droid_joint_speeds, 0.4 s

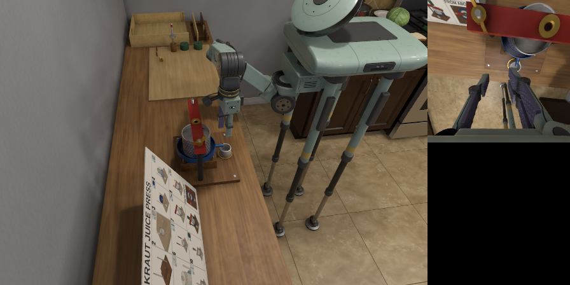R joints 15 124 -65 91 -54 110 83, 546 285 241, 1 1 -100, 11 -99 -1, 38. Torso joints 611. Base. Camera 706 1000 907, -11 -69 -71, -99 15 1

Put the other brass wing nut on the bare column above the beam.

[0.01, 0.00, 0.01, 0.01, 0.00, 0.00, 0.00, 0.68, 0.000, 0.000, -0.017, 0.000]
